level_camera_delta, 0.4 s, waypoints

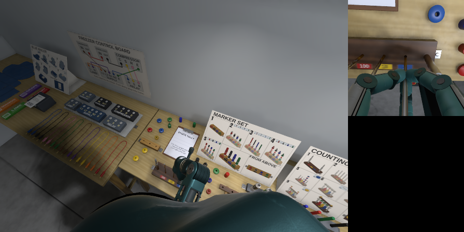R 44 769 226, 0 100 0, 58 -1 -82, 1, tips 0 -9 152, 6 4 152, -8 5 152. Base. Head -35 52. Camera 1662, 0 79 62, 100 0 0

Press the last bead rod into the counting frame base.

R500504500500500500500t500510495i486492491m513490491 B500500500 E500500
